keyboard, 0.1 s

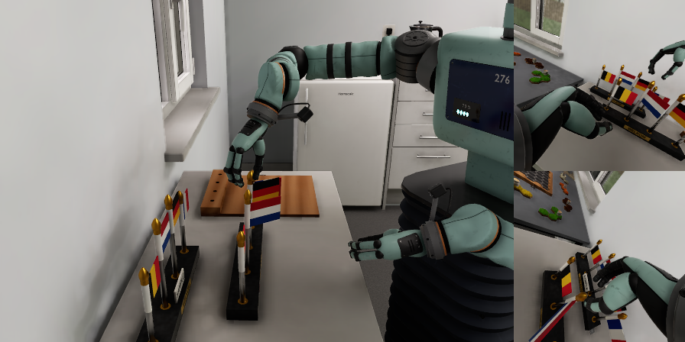R -23 351 810, 0 100 0, -74 0 -67, 30, tips 13 18 104, 20 61 105, 6 61 105. L 184 443 706, -59 42 69, 76 0 65, 13, tips 13 -27 104, 18 -52 105, 4 -52 105. Base. Camera 589, 0 38 92, 100 1 0

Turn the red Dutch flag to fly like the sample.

R> f8 w1 x2 thumb 0 2 0 index 0 -1 0 middle 0 -1 0
